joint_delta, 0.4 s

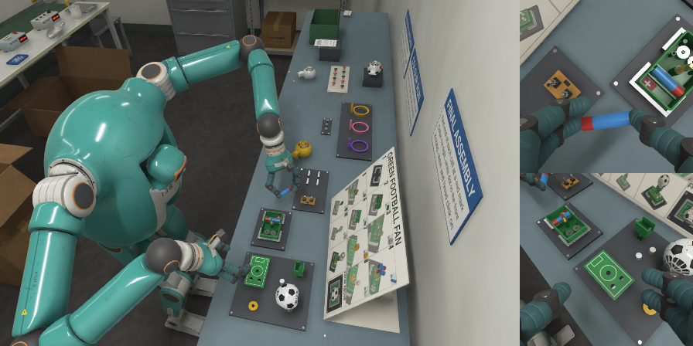R joints 24 71 -5 133 -100 67 -89, 408 -215 152, 41 50 -77, 77 -64 -1, 68, tips 0 -43 146, 12 42 146, -12 42 146. L joints 100 58 -94 111 -100 54 -61, 486 100 84, 25 -20 -95, -75 -66 -6, 39, tips 0 30 146, 12 -22 146, -12 -31 147. Torso joints 470. Base. Camera 618 -634 936, -20 67 -72, 97 23 -6

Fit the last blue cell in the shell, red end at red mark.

R500500499500500500500501t500500500i500500500m500500500 L431519527489630334018486t500497499i500497500m500508498 B500500500
